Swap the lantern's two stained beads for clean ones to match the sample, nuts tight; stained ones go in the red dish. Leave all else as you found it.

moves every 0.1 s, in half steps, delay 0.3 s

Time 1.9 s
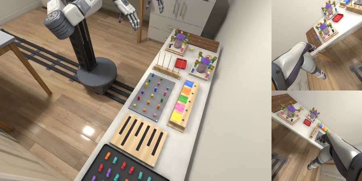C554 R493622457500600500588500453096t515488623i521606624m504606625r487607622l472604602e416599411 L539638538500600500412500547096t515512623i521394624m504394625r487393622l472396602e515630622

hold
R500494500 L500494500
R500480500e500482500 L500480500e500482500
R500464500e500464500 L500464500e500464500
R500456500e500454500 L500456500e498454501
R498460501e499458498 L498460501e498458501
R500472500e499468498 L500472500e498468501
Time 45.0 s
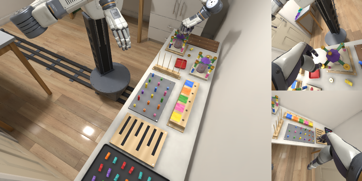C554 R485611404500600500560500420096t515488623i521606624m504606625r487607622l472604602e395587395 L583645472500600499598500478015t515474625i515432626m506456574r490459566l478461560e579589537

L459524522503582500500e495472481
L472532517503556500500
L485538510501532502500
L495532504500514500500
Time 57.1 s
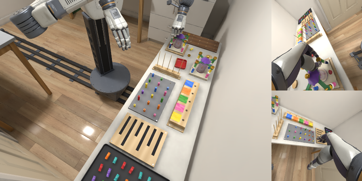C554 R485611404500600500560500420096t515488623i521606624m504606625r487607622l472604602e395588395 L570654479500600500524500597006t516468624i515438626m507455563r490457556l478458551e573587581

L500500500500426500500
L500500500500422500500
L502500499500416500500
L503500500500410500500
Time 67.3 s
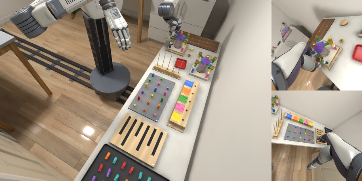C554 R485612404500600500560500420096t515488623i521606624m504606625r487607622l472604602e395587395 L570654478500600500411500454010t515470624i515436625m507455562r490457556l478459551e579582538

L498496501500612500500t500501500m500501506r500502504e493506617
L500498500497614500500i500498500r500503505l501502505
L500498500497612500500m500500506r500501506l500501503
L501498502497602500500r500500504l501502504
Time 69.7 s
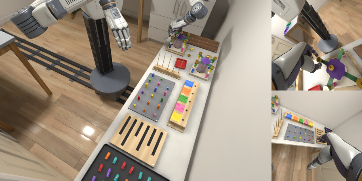C554 R485612404500600500560500420096t515488623i521606624m504606625r487607622l472604602e395588395 L570654478499600499584500446014t514474624i515432625m506457574r490460566l479461559e579585539

L501500502500546497500
L500502500502518499500
hold
hold
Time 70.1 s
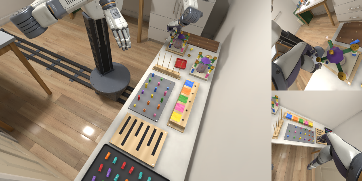C554 R485611404500600500560500420096t515488623i521606624m504606625r487607622l472604602e395588395 L569654479500600500543500410014t514474624i515432625m506457574r490460566l479461559e578584531

L501500502500500500500
hold
L500500500
Lt501496501i500505500
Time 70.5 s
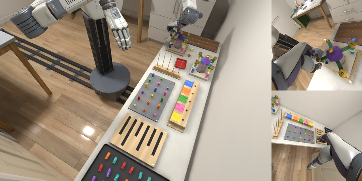C554 R485612404500600500560500420096t515488623i521606624m504606625r487607622l472604602e395588395 L570654478500600500542500409014t514474624i515432625m506457574r490460566l479461559e578584530

hold
Lt501496500i500505500
Lt500495500i500505500
Lt500494498i500506498m500500499
Lt501488496i502511496m500500497r500500497l501499498
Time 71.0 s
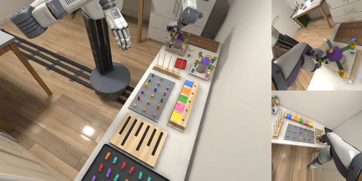C554 R485611404500600500560500420096t515488623i521606624m504606625r487607622l472604602e395588395 L570654478500600500542500409008t515470625i515436626m506457574r490460566l479461559e578584530

Lt502483494i503516494
Lm500500497r500500497l501500497
L500498500500492500500i502516495m500500497r500500497l500500498
L500498500500470500500m500500497r500500497l500500498
L500500500500442500500m500500497r500500497l500500498
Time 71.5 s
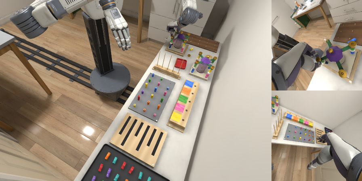C554 R485612404500600500560500420096t515488623i521606624m504606625r487607622l472604602e395588395 L570654478500600500542500409006t515468624i516438625m506456572r490460563l479460557e578584530

L500500500500414500500e506502541
L500498500500394500500m500500497r500499497l500499498
L500498500500386500500
L500500500498386501500m500500497l500499498e505504590
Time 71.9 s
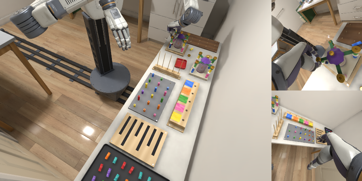C554 R485611404500600500560500420096t515488623i521606624m504606625r487607622l472604602e395588395 L570654478500600500566500425006t515468624i516438625m506456568r490460560l479460555e579585535

L500498500498386501500m500500497r499499498l500499498
L500498500500386500500
L500500500500386500500e487506604
L500500500500390500500m500499499r500498499
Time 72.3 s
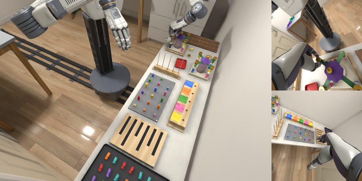C554 R485611404500600500560500420096t515488623i521606624m504606625r487607622l472604602e395588395 L570654478500600500600500496006t515468624i516438625m506456565r490459558l479459553e580586552

L500498500499396498500
L502500499499402498500
L502500499500412500500
L502500499498422501500t502487496i502513495
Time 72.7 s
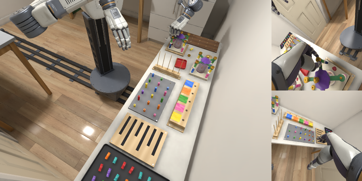C554 R485611404500600500560500420096t515488623i521606624m504606625r487607622l472604602e395587395 L570654479500600501572500570006t515468624i516438625m506456563r490458556l478459551e576587572

L500500500498428501500
L500500500500428500500
L500500500500428500500
L500500500500428500500t501490497i500510497
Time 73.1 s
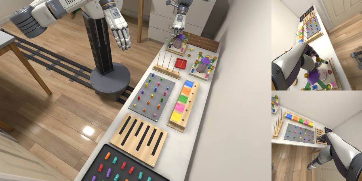C554 R485611404500600500560500420096t515488623i521606624m504606625r487607622l472604602e395587395 L570654479500600500519500598006t515468624i516438625m506455562r490457556l478459551e572588582

L500500500500424500500t502494499i500506499
L502500499502418499500m500500501
L502498499500412500500i501508498
L502500499500402500500t501492498i501510497
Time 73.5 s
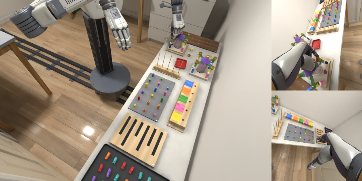C554 R485611404500600500560500420096t515488623i521606624m504606625r487607622l472604602e395587395 L569654479499600500468500595007t515468624i516437625m506455562r490457556l478459551e573589582

L502500499500390500500t501491497i501510497e529486391
L502500499500384500500t501489496i501512496
L502500499503384500500t502487496i502513496
L500500500503384500500t502485495i502514495e506502378
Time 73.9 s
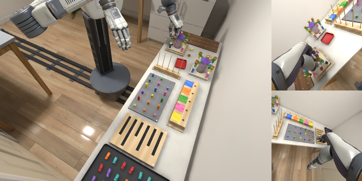C554 R485611404500600500560500420096t515488623i521606624m504606625r487607622l472604602e395587395 L570654479499600500416500555007t516468624i516437625m506455563r490457556l478459551e578588566

L500500500503386500500t502483495i502515495m500500499e500498396
L500500500503404500500e494478418
L500500500503426500500e491464436
L500498500501456502500t501486496i502513496
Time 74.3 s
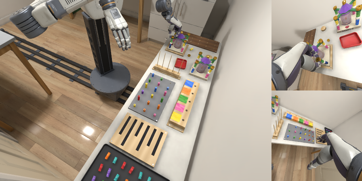C554 R485611404500600500560500420096t515488623i521606624m504606625r487607622l472604602e395588395 L570654478500600499403500476007t516469624i515438625m506455563r490457556l478459551e580587543

L500498500t501488497i502511497e496486485
L500496503t501494498i501506498
L501494502500500500500m500500501
L500496500
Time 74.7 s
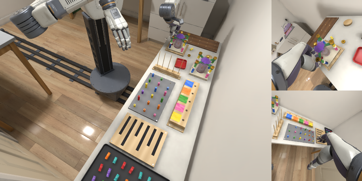C554 R485611404500600500560500420096t515488623i521606624m504606625r487607622l472604602e395588395 L570654478500600500423500436006t516468624i515438625m506455562r490457556l478459551e579582535

Lt500493498
hold
hold
L500492500
